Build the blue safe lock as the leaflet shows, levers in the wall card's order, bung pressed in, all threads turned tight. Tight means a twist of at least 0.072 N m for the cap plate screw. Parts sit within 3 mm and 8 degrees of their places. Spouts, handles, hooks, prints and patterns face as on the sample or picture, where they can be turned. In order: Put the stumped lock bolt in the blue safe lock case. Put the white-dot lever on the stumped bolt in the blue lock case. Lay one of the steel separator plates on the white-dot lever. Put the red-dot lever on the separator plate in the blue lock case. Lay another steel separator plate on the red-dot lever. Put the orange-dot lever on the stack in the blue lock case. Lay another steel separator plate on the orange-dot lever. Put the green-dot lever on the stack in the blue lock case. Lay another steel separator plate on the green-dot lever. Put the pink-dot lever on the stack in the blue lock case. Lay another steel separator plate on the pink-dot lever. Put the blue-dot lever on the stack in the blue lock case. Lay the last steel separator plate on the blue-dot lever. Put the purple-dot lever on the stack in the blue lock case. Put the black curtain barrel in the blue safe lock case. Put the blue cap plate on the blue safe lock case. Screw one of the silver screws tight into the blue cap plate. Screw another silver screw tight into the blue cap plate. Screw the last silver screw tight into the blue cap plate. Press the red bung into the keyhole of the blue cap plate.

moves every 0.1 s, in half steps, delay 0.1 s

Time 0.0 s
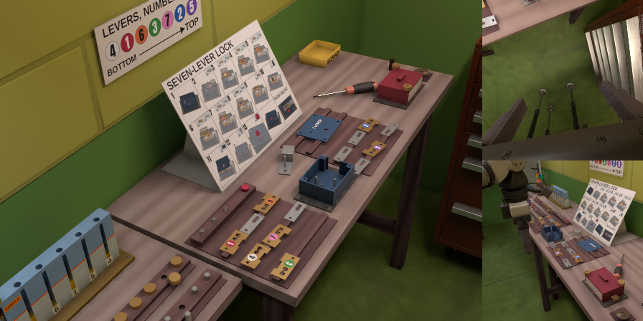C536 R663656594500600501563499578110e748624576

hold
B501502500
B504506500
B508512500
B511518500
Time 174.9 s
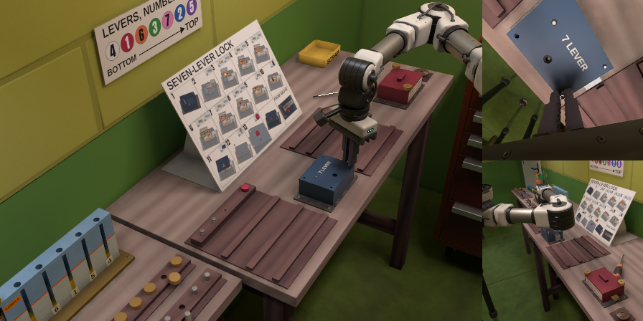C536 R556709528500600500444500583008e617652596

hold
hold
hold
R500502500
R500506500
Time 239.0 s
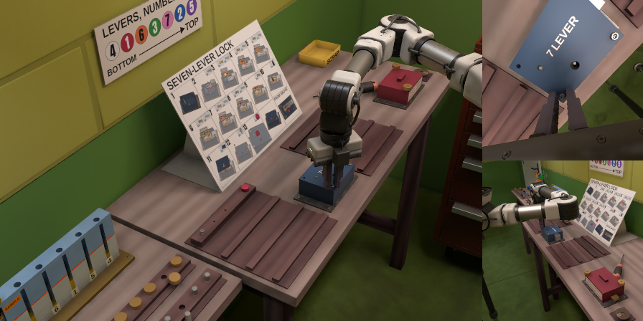C536 R543712507499600500587501549013e591656585

R500500500500380500500
R500500500500382500500
R500500500500382500500
R500500500498382501500
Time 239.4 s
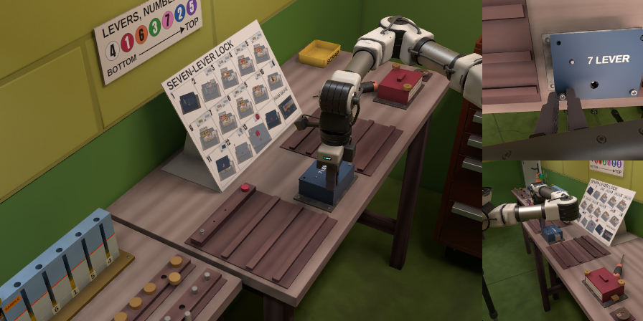C536 R543712507500600500530500595013e591656585

R500500500500410500500
R500500500500456500500
hold
hold
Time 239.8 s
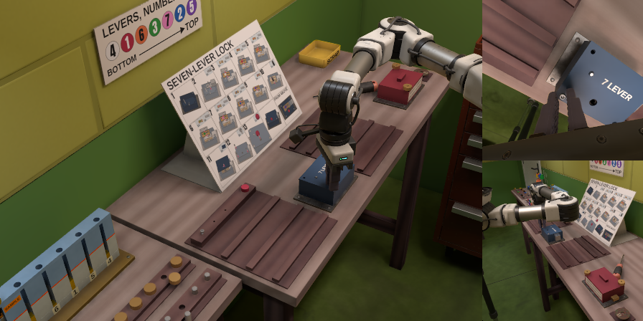C536 R543712507500600500478500598013e590657585

R500500500500502500487
hold
hold
hold
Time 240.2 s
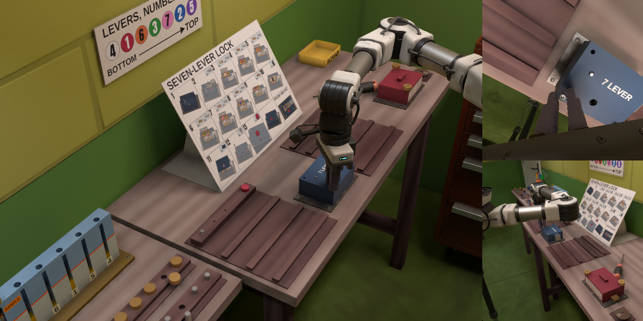C536 R543712507500600500479500598008e590657585

hold
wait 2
R500500500500530500500
R500500500500576500500
R500500500502608499500
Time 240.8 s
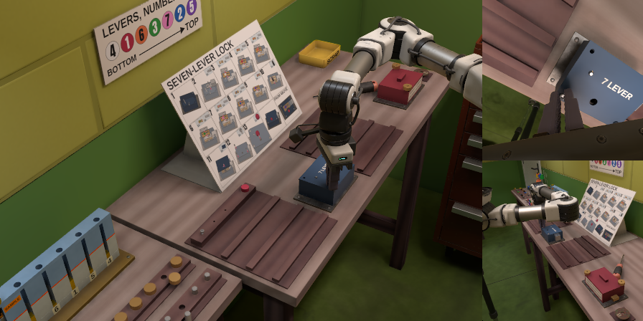C536 R543712507500600500487500599008e590657585

R500500500502616499500
R500500500502618499500e501494502
R500500500500618500500
R500500500502618499500
